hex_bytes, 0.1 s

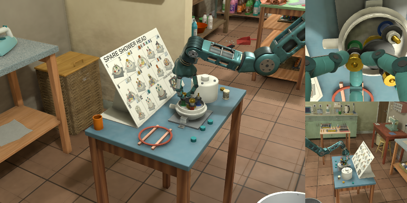R 117 661 1263, 0 100 0, 45 0 -90, 17, tips 0 -19 151, 14 8 150, -13 8 150. Base. Camera 766, -1 48 88, 100 2 0

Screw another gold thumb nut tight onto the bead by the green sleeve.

800800800800800800E308007C281A8418208217C0820821800800800
